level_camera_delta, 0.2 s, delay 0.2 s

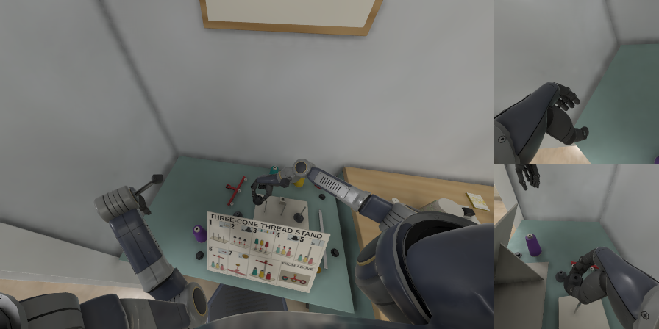R 48 647 332, -29 87 -40, -81 -1 59, 17, tips 15 29 124, 23 59 126, 6 63 125, -10 43 56, -22 41 51. L -379 567 255, 0 100 0, 76 0 -65, 50, tips 15 -15 124, 21 -79 126, 4 -79 125, -12 -80 122, -27 -82 109. Base. Camera 824, 0 78 62, 100 0 0

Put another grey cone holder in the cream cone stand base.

R543496501499499500485t501516495i499492497m501494498r500500500l501500500 L500500500500500500501t500500500i500500500m500500500r500500500 B500500500
